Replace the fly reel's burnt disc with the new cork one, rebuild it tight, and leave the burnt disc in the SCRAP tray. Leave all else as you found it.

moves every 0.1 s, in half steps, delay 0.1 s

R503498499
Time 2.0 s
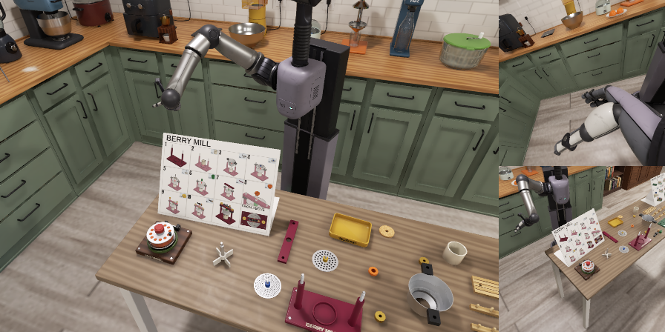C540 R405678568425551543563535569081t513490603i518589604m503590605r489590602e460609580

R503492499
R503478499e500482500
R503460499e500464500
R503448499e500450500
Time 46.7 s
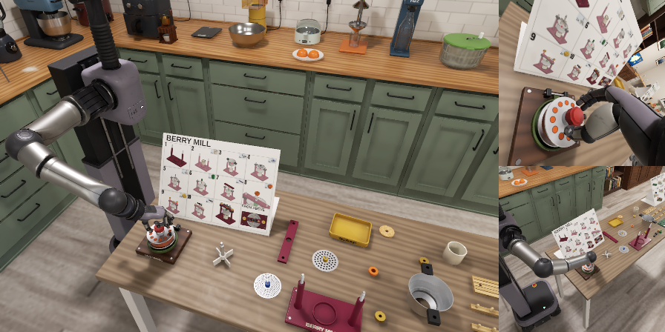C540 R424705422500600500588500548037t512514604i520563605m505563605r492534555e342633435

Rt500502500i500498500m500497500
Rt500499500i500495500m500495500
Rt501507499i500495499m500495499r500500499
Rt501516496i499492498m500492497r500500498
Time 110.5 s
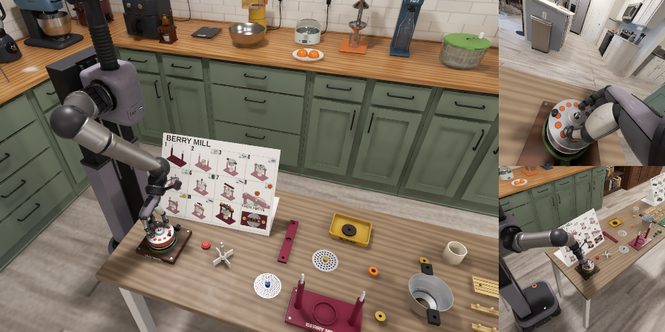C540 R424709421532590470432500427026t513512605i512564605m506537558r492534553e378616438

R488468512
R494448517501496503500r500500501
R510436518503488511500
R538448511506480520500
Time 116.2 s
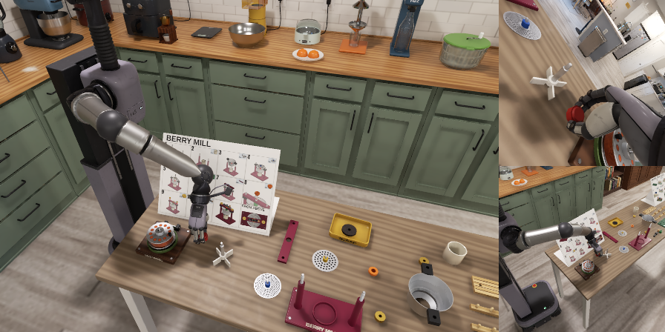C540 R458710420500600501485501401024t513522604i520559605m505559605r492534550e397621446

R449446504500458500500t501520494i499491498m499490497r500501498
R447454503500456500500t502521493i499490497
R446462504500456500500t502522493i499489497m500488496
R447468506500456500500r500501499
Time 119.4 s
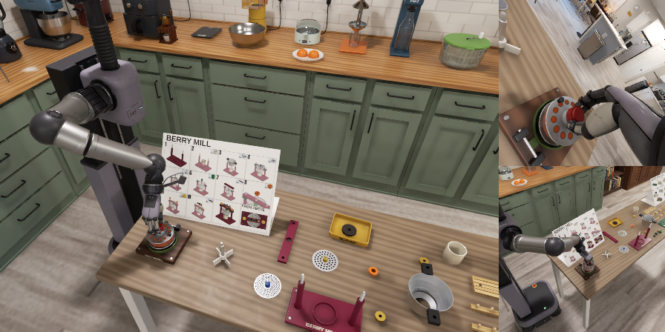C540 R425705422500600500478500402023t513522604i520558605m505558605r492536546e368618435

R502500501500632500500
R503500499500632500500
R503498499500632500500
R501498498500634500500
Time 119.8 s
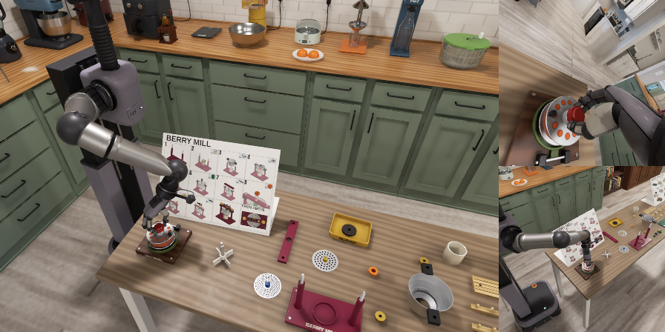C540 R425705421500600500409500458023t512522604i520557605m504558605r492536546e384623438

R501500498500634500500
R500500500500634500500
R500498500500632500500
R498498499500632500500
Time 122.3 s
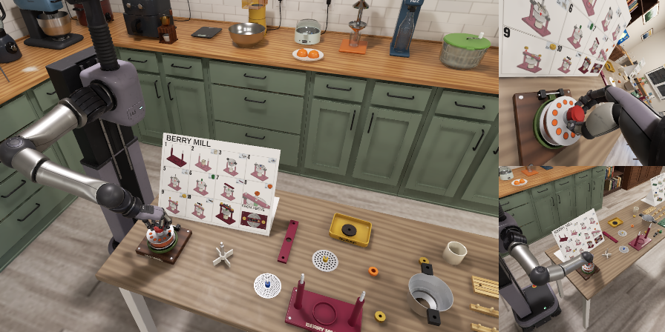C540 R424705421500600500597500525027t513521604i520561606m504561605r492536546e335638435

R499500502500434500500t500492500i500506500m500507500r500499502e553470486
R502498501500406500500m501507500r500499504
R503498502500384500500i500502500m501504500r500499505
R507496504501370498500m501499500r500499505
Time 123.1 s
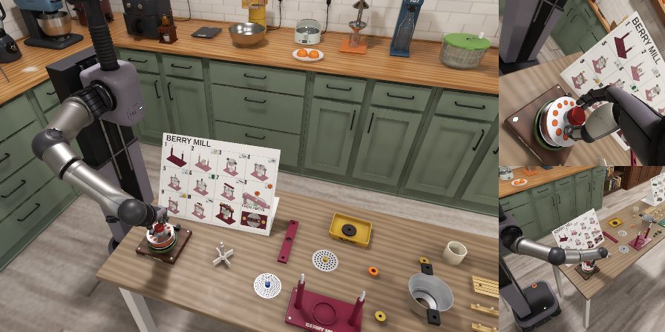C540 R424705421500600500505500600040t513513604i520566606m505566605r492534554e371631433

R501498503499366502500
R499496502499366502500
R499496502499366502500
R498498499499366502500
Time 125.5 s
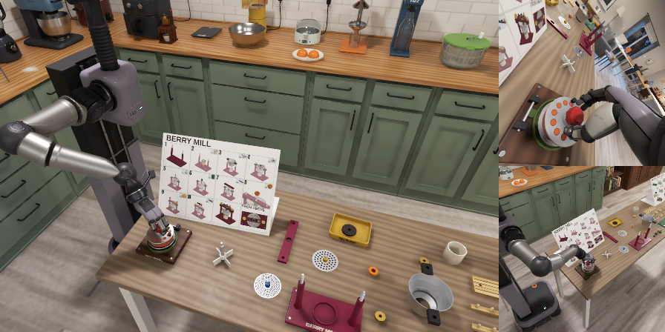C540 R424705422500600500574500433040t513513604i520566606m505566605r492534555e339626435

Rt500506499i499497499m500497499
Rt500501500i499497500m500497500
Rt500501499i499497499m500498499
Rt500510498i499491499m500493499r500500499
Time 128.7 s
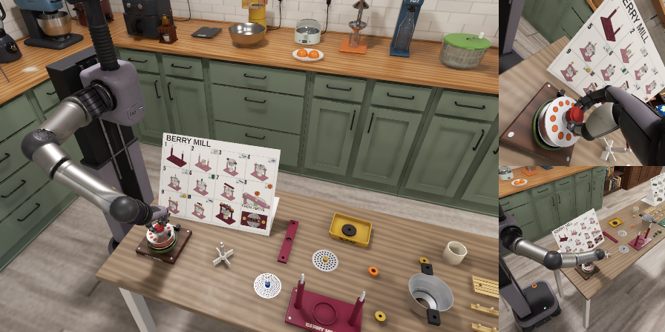C540 R424705421499600499561501579024t513522604i520557606m506558605r492536547e356631432

R499500502499616497500
R501500503499592497500i498486496m499489497
R501500503499556497500
hold
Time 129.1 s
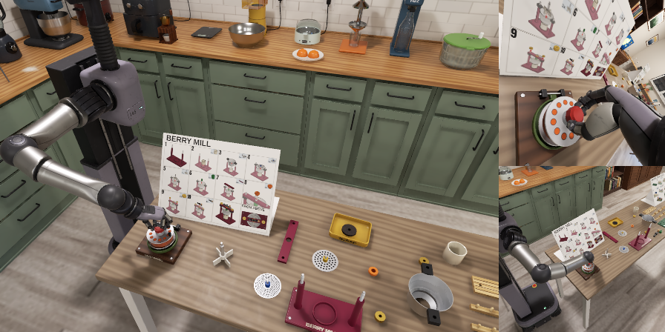C540 R424705421499600500597501525024t514522604i521558606m505558605r492536547e337637434

hold
hold
hold
R501500503498496499500t501511497i498492498m500494498
R501498503500492500500t500501500i500499500m500499500
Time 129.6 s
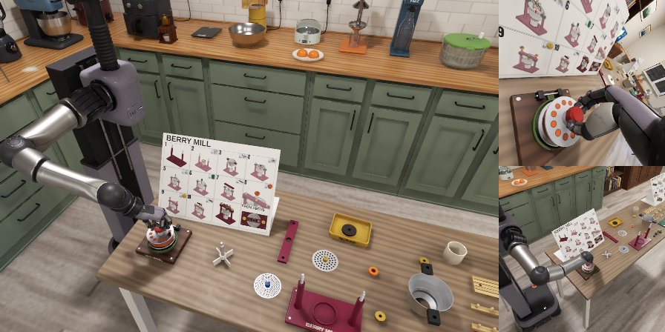C540 R424705421500600500598500520023t514522604i521558606m505558605r492536547e335639435

R501500503500486500500t500499500i500501500m500501500
R499500502499478502500t500498500i500503500m500503500
R499500502499458502500t500497500i500504500m500504500
R499498502499434502500t500493500i500508500m500507500r500499502e552470487
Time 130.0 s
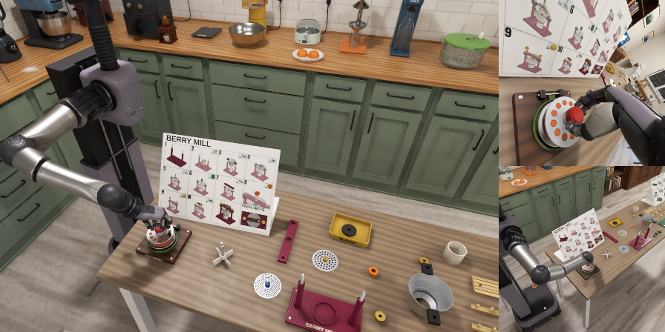C540 R424705421500600500595500530028t514520604i521560606m505560605r492536547e337636434

R502498501500404500500t499494500i500506500m500507500r500499504
R503498502501382498500i499503500m500504500r500499504
R505496503501370498500m500501500r500499505
R505496503501366498500r500499504
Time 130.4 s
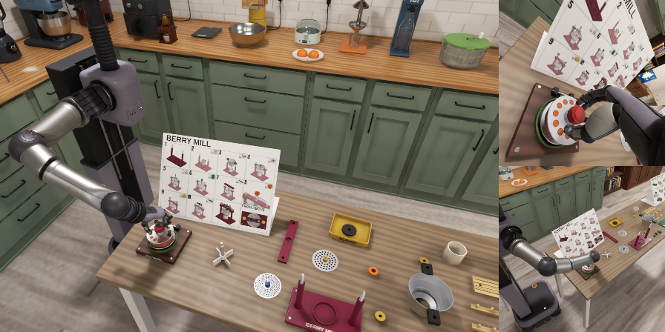C540 R424705421499600499562501578040t513514604i520566606m505567605r492535551e355631432

R502498504501366498500r500499504
R502498504500366500500
R501498503500366500500
R501498503499366502500
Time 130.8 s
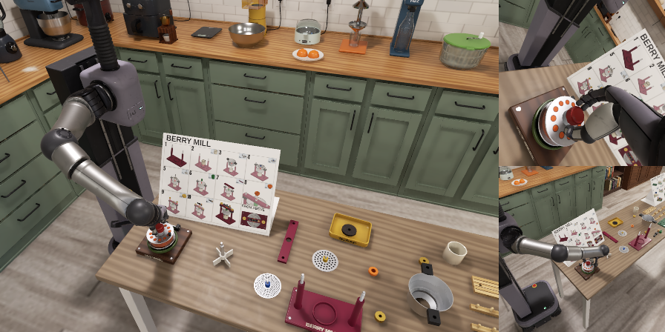C540 R424705421501600500484500599040t513513604i520566606m505566605r492534555e376632434

R499498502499366502500
R499498502499366502500
R497498501499366502500
R499496502497366501500
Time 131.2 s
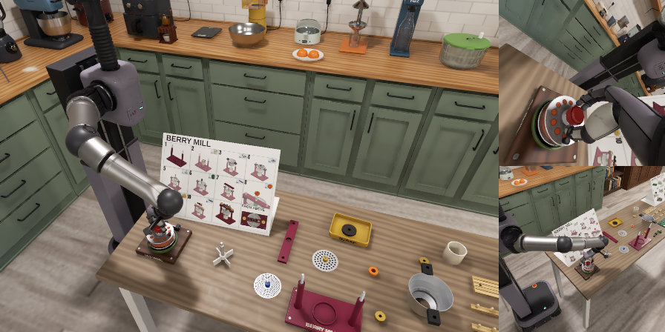C540 R425705421500600500417500555040t513513604i520566606m505566605r492534555e385629438

R499496502497366501500
R499496502500366500500
R499498502500366500500
R499498502500366500500
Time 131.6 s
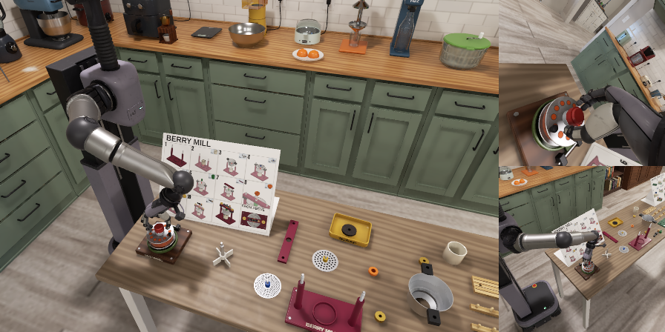C540 R424705421500600500401500485040t513513604i520566606m505566605r492534555e385625438

R499498502500368500500
R499498502499368502500
R501498503500368500500e413490482
R500498504500366500500
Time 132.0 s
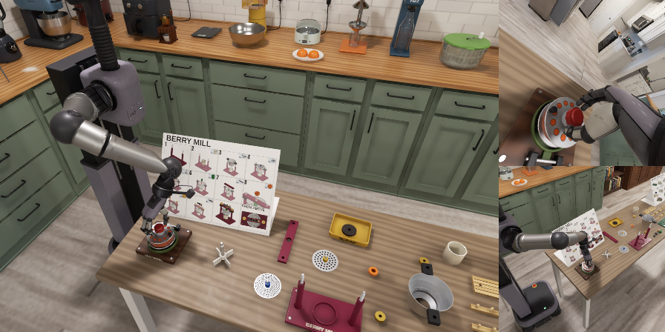C540 R424705421500600500453500412040t513513604i520566606m505566605r492534555e372618436

R500498504500366500500
R498498503500366500500
R499498502500368500500
R501500503498374499500e378552505
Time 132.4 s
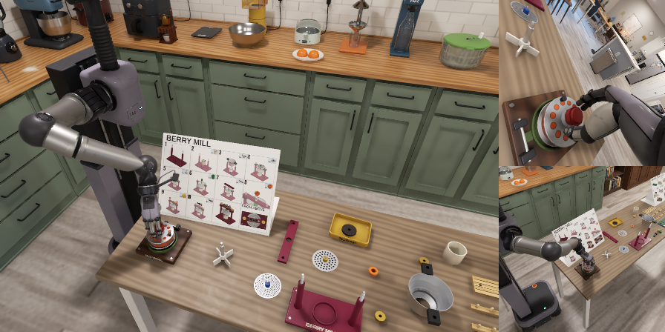C540 R424705421500600501523501403040t513513604i520566606m505566605r492534555e355620434

R502500504498412499500e421544506
R504500505498454499500
hold
hold
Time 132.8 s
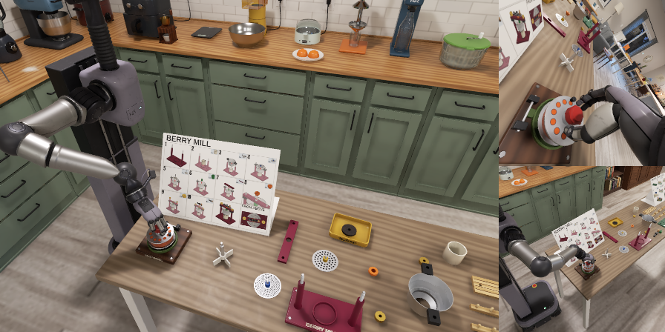C540 R424705421500600500573500432040t513513604i520566606m505566605r492534555e339627435

hold
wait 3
R500500500
hold
hold
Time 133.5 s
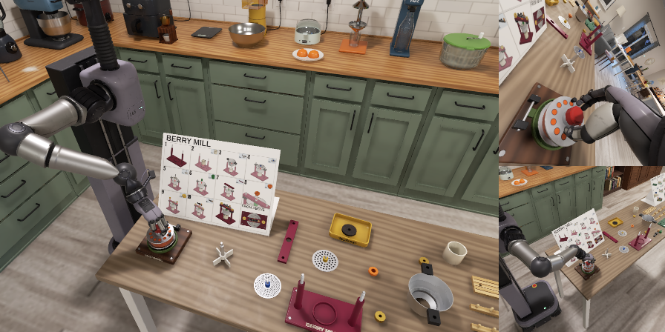C540 R424705421500600500574500433040t513513604i520566606m505566605r492534555e339627435

hold
Rt500504501i500495500m500496500
Rt500511501i500494500m500488500
Ri500493500
Rt500505500i500493500m500494500
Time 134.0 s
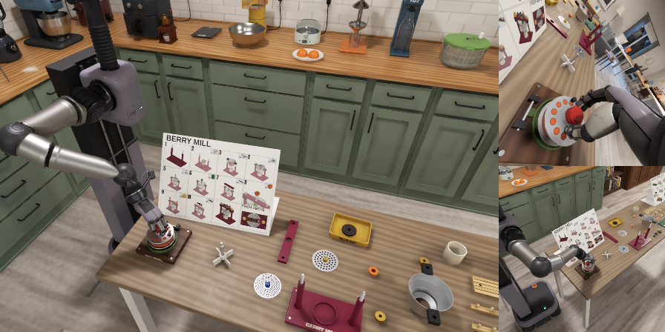C540 R424705421500600500574500433029t513519605i520561606m505560606r492534555e339627435

Rt500504499i500497499m500499499
Rt501513496i499494498m500495497r500500498
Rt502521493i499491497m500491496
Rt501517495i499493498m500494497r500500497
R502498501500508500500m500494498
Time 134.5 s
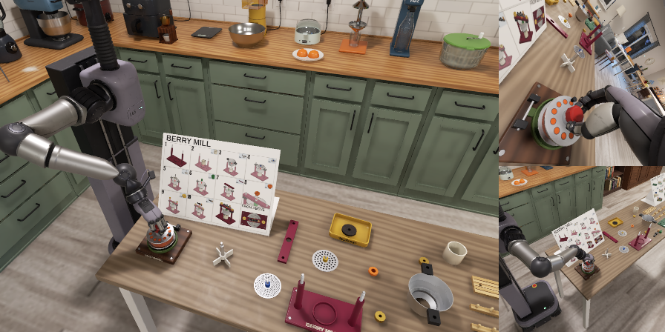C540 R424705421500600500574500433023t513522604i520558605m505556605r492534554e339627435

R502496501500542500500t501515496i499492498r500500498
R502496501500582500500r500500498
R502498501498612499500r500500498
R503498502498626499500t502517495i499491498m500494498r500500498
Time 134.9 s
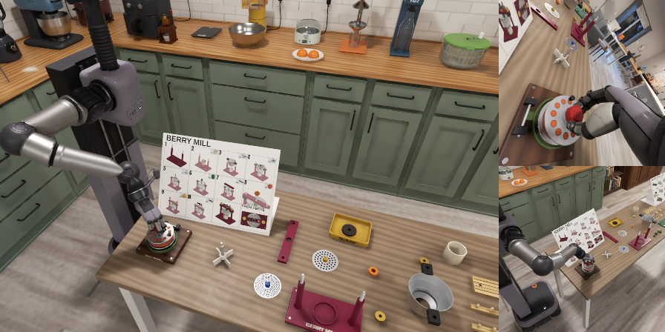C540 R424705421500600501550501413023t513521604i520558605m505556605r492534551e349623434

R502498501498630499500t502520494i499491498m500493498r500500498
R503498499498632499500t503522492i498490497m500492497r500500498
R503496499499634502500t504523492r500501498
R503496499499634502500
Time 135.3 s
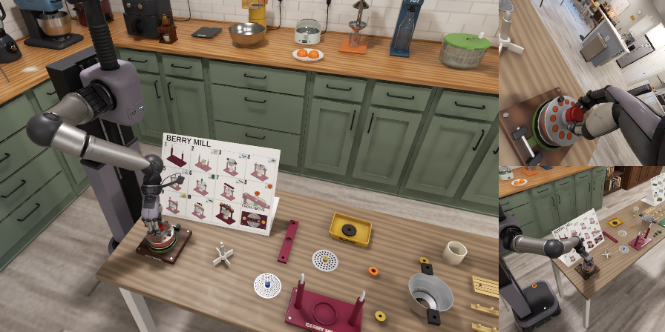C540 R424705421501600500473500404023t511521604i520557605m505555605r492534549e371619435

R501496498500634500500
R500496500498634499500
R500496500498634499500t507523493r500501499
R501496498500634500500
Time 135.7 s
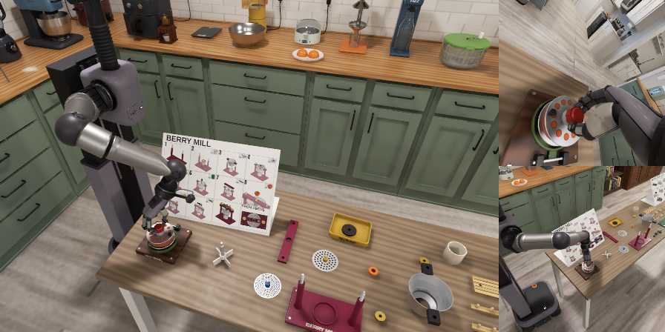C540 R424705422500600500416500446023t510521604i519557605m505556605r492535548e381622437

R499496497500634500500
R499498497500634500500
R499498497498634499500
R497496498499634497500
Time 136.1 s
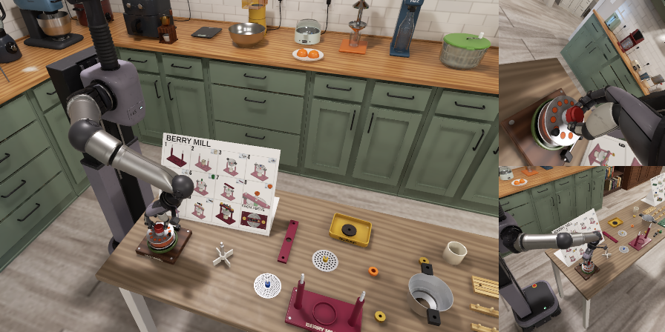C540 R425705422500600500406500534023t511522604i520557605m505556605r492536547e386630438

R497496498499634497500
R497498498501634498500
R497496498500634500500
R497496498500634500500
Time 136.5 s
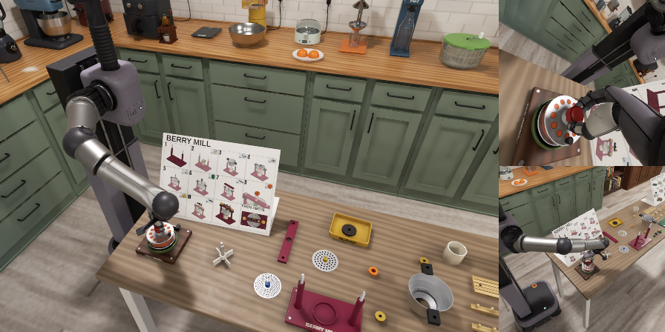C540 R425705422500600500452500588023t512522604i520558605m505556605r492536547e380632435

R496498500500634500500t507522492r500501500
R496498500499634497500
R495498501499634497500
R493498500499634497500
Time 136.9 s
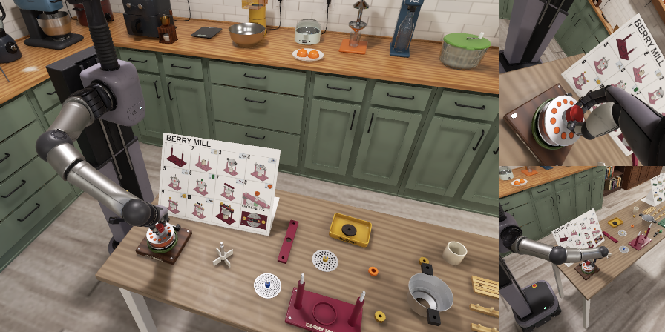C540 R425705421499600499540501592023t513522604i520558605m505556605r492536547e356632432

R493498503501628498500
R495498504501618498500t504520493i499487497
R499498506501598498500
R499498506500560496500
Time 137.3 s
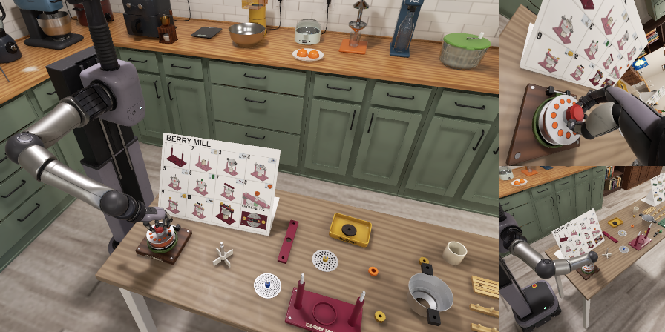C540 R424705421499600499589502545023t514523604i520560605m505557605r492537547e341635433

hold
hold
R501498505500502500500
hold
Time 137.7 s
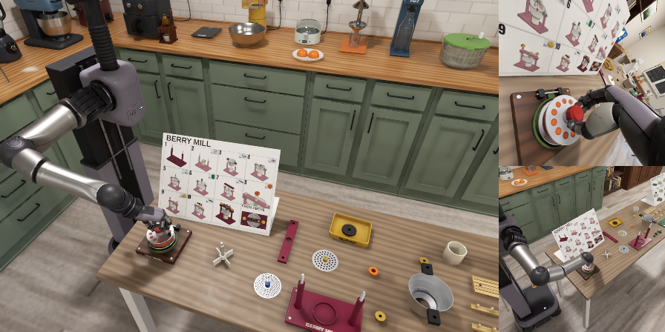C540 R424705421500600500598500520022t513523604i520559605m505557605r492537547e335639435

hold
hold
R500496504500496500500t503513496i499493498m500494498
R500496504500492500500t501502500i500499500m500499500
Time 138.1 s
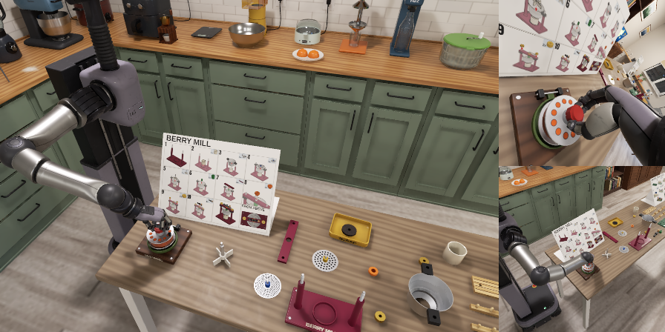C540 R424705421500600500598500520023t513523604i520559605m505557605r492537547e335639435

R500498504500486500500t500499500i500501500m500501500
R500498504498478499500t500498500i500503500m500503500
R498498503498456499500t500497500i500504500m500504500
R498498503500432500500t500493500i500506500m500507500r500499501e553478486
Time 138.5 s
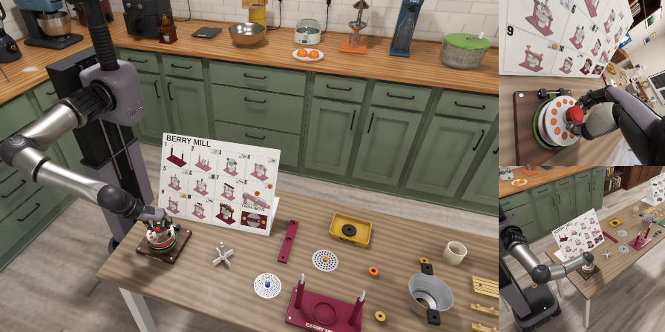C540 R424705421500600500595500530028t513520604i520561605m505559605r492537547e336638435

R499498502500404500500t500493500i500506500m500508500r500499504
R502498504500384500500i500504500m501507500r500498505
R505498503501372498500i499500500m500502500r500498506
R505498503501366498500m500499500r500499504
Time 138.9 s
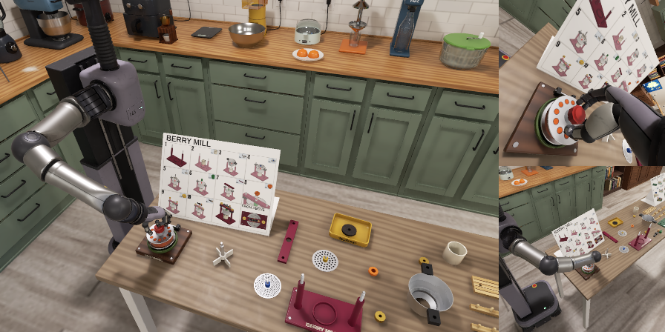C540 R424705421499600499562501578041t513514604i520567605m505568605r492535551e349633432

R503498502500366500500m500498500r500499503
R502498504500366500500r500500502
R501498503500366500500
R499498502499366502500
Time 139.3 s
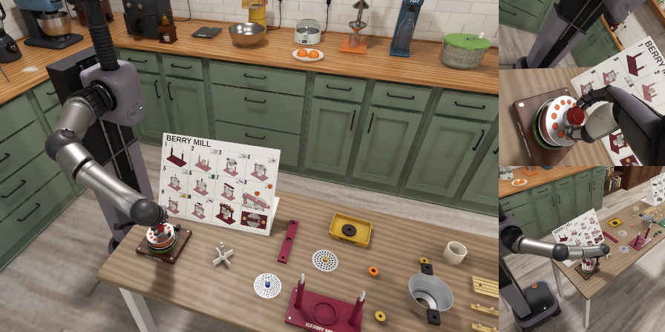C540 R424705421501600500485500599040t513513604i520566605m505566605r492534555e371632433

R497496501499366502500
R497496501499366502500
R497496501497366501500
R499498502497366501500
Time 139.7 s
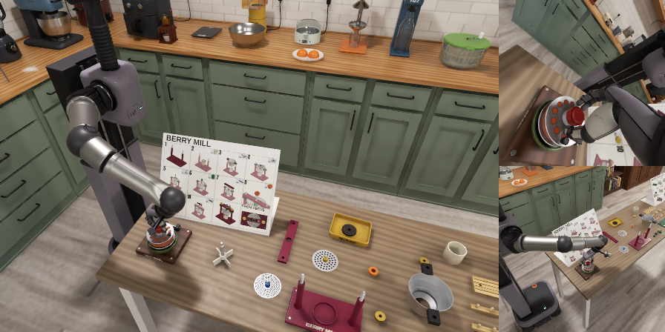C540 R424705421500600501417500555040t513513604i520566605m505566605r492534555e384631437

R500498500497366501500
R500498500500366500500
R499496502500366500500
R498498503500366500500
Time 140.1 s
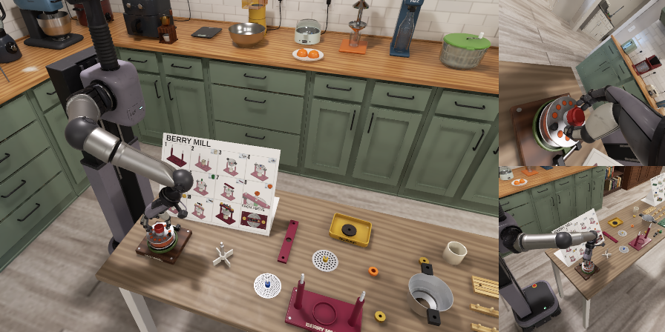C540 R424705421500600500403500475040t513513604i520566605m505566605r492534555e384625438

R498498503499366502500
R499498502499366502500
R501498503500368500500
R501498503500368500500
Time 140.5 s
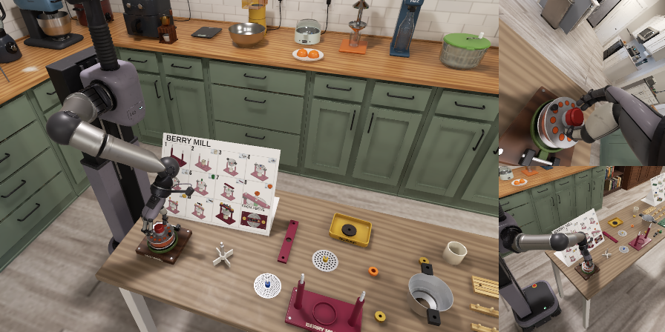C540 R424705421500600500462500407040t513513604i520566605m505566605r492534555e371619436

R501498503500368500500e381514484
R501498503500366500500
R499498502500366500500
R500498504498374499500
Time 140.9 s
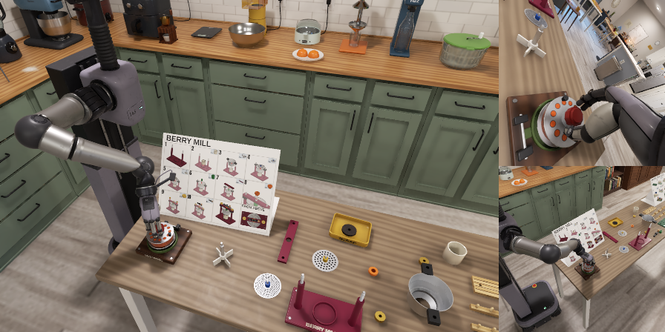C540 R424705421500600501533501406040t513513604i520566605m505566605r492534555e355621434

R501500505498412499500e416544507
R504500505498456499500
hold
R502498501500498500500
